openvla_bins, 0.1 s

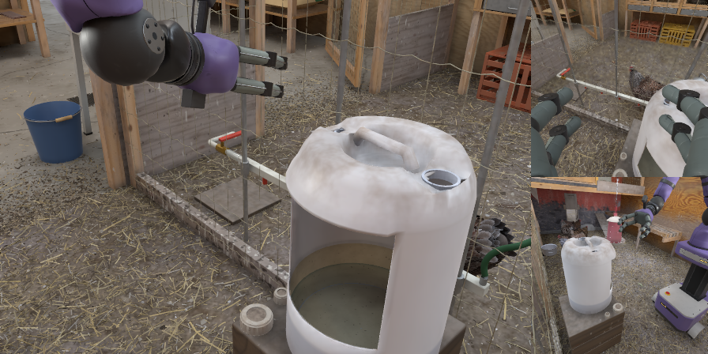R -32 -143 698, 40 -8 91, 91 18 -38, 95, tips 18 -57 147, 18 54 147, -18 54 147, -18 -54 147. Camera 1057, 0 -87 -49

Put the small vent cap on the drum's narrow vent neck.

127 120 142 103 117 115 160 128 131 128 128 126 128 128 126 128 128 130 128
